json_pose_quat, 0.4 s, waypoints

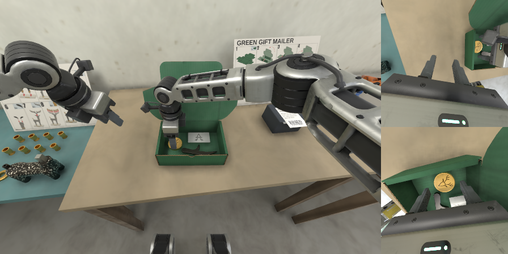R 448 62 51, 0 0 -100, 100 1 0, 72. L 417 238 175, 30 -12 -94, -26 -96 4, 40. Base. Head 0 49. Camera 118 0 486, 66 0 -75, 0 -100 0
{"right": {"position": [0.448, 0.062, 0.051], "rotation": [0.001, -0.703, -0.711, 0.000], "gripper": 0.072}, "left": {"position": [0.417, 0.238, 0.175], "rotation": [0.041, 0.978, -0.126, 0.161], "gripper": 0.040}, "base": [0.000, 0.000, 0.000], "head": [0.000, 0.851]}

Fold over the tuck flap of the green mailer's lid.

{"right": {"position": [0.450, 0.042, 0.116]}, "left": {"position": [0.483, 0.183, 0.235], "rotation": [0.124, 0.901, -0.361, 0.209], "gripper": 0.059}}
